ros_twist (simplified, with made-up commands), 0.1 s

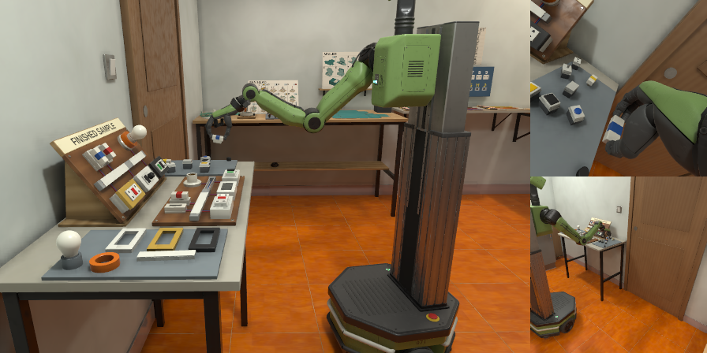R 698 -256 916, 17 -6 -98, 96 -20 17, 40, tips 15 19 124, 24 74 125, 7 74 125, -11 43 56. Base. Camera 767 1321 1200, -16 -95 -28, -99 17 -1

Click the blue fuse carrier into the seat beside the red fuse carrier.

twist: {linear: {x: 0.000, y: 0.000, z: 0.000}, angular: {x: 0.00, y: 0.00, z: 0.00}}
gripper: {position: 0.026}
thumb: {thumb_x: 0.000, thumb_y: 0.000, thumb_z: 0.000}
index: {index_x: 0.000, index_y: 0.000, index_z: 0.000}
middle: {middle_x: 0.000, middle_y: 0.000, middle_z: 0.000}
ring: {ring_x: 0.000, ring_y: 0.000, ring_z: 0.000}
cmd_vel: {linear: {x: 0.011, y: 0.000}, angular: {z: 0.04}}
